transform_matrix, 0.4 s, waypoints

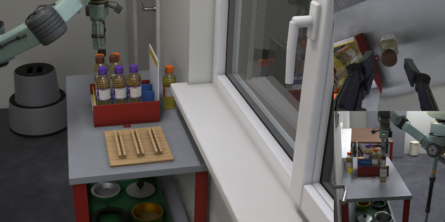R 624 -33 209, 0 0 -100, 54 84 0, 50. Base. Camera 61 -1822 816, 38 82 -43, 91 -42 0
matrix: -0.844 0.536 0.001 0.624 0.536 0.844 0.002 -0.033 0.000 0.002 -1.000 0.209; gripper: 0.050
base: 0.000 0.000 0.000

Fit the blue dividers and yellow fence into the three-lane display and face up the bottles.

matrix: -0.844 0.537 0.002 0.624 0.537 0.844 0.002 -0.033 0.000 0.003 -1.000 0.186
